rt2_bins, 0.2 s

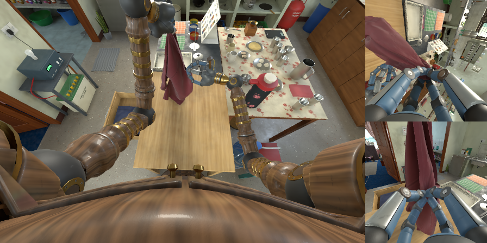R 738 -14 479, 51 84 -21, 55 -50 -67, 5, tips 0 -10 175, 12 -3 176, 3 14 174, -10 0 175. L 762 86 718, 75 -22 -62, 54 74 39, 1, tips 0 9 180, 11 2 181, 0 -11 182, -11 -3 184. Base. Camera 100 1 1077, 44 2 -90, 4 -100 0

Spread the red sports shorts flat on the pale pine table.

0 127 134 123 133 128 130 255 128 128 128 128 128 128 128 128 128 128 128 128 129 125 127 136 126 125 255 128 128 128 128 128 128 128 128 128 128 128 128 128 128 128
